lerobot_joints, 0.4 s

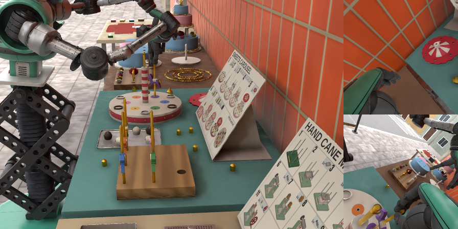R joints 66 23 -38 75 94 -100 -65, 515 -70 165, -5 13 -99, -31 94 14, 0, tips 16 42 122, 21 56 126, 6 59 126, -10 40 66, -21 39 60. L joints 94 57 -76 101 -109 71 -147, 575 219 209, -1 1 -100, -98 20 1, 96, tips 15 12 123, 21 -106 124, 4 -106 125, -13 -107 122, -28 -104 102. Torso joints 257. Base. Camera 415 -1719 573, 10 93 -37, 99 -11 -1
{"right_j1.pos": 66.2, "right_j2.pos": 23.1, "right_j3.pos": -38.1, "right_j4.pos": 74.8, "right_j5.pos": 94.0, "right_j6.pos": -100.0, "right_j7.pos": -64.7, "right_grip.pos": 0, "right_thumb_x.pos": 16.0, "right_thumb_y.pos": 42.1, "right_thumb_z.pos": 122.0, "right_index_x.pos": 21.3, "right_index_y.pos": 56.3, "right_index_z.pos": 126.2, "right_middle_x.pos": 6.4, "right_middle_y.pos": 58.7, "right_middle_z.pos": 126.3, "right_ring_x.pos": -9.9, "right_ring_y.pos": 40.3, "right_ring_z.pos": 65.9, "right_little_x.pos": -21.4, "right_little_y.pos": 38.8, "right_little_z.pos": 59.8, "left_j1.pos": 93.5, "left_j2.pos": 57.4, "left_j3.pos": -76.3, "left_j4.pos": 101.0, "left_j5.pos": -109.1, "left_j6.pos": 70.7, "left_j7.pos": -146.6, "left_grip.pos": 100, "left_thumb_x.pos": 15.1, "left_thumb_y.pos": 12.0, "left_thumb_z.pos": 123.1, "left_index_x.pos": 21.1, "left_index_y.pos": -105.7, "left_index_z.pos": 124.2, "left_middle_x.pos": 4.0, "left_middle_y.pos": -106.2, "left_middle_z.pos": 125.3, "left_ring_x.pos": -12.5, "left_ring_y.pos": -106.9, "left_ring_z.pos": 121.5, "left_little_x.pos": -28.1, "left_little_y.pos": -104.4, "left_little_z.pos": 102.2, "t1.pos": 257.3, "forward.pos": 0.0, "left.pos": 0.0, "turn_left.pos": 0.0}

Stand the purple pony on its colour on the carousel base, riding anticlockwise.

{"right_j1.pos": 66.2, "right_j2.pos": 23.1, "right_j3.pos": -38.1, "right_j4.pos": 74.8, "right_j5.pos": 94.0, "right_j6.pos": -100.0, "right_j7.pos": -64.7, "right_grip.pos": 14, "right_thumb_x.pos": 15.1, "right_thumb_y.pos": 27.6, "right_thumb_z.pos": 124.1, "right_index_x.pos": 20.6, "right_index_y.pos": 55.7, "right_index_z.pos": 125.3, "right_middle_x.pos": 6.3, "right_middle_y.pos": 59.3, "right_middle_z.pos": 126.3, "right_ring_x.pos": -10.0, "right_ring_y.pos": 40.9, "right_ring_z.pos": 66.0, "right_little_x.pos": -21.0, "right_little_y.pos": 38.8, "right_little_z.pos": 59.5, "left_j1.pos": 93.5, "left_j2.pos": 57.4, "left_j3.pos": -76.3, "left_j4.pos": 101.0, "left_j5.pos": -109.1, "left_j6.pos": 70.6, "left_j7.pos": -146.6, "left_grip.pos": 100, "left_thumb_x.pos": 15.0, "left_thumb_y.pos": 12.0, "left_thumb_z.pos": 123.1, "left_index_x.pos": 21.1, "left_index_y.pos": -105.7, "left_index_z.pos": 124.2, "left_middle_x.pos": 4.0, "left_middle_y.pos": -106.2, "left_middle_z.pos": 125.3, "left_ring_x.pos": -12.6, "left_ring_y.pos": -106.9, "left_ring_z.pos": 121.5, "left_little_x.pos": -28.1, "left_little_y.pos": -104.4, "left_little_z.pos": 102.2, "t1.pos": 257.3, "forward.pos": 0.0, "left.pos": 0.0, "turn_left.pos": 0.0}
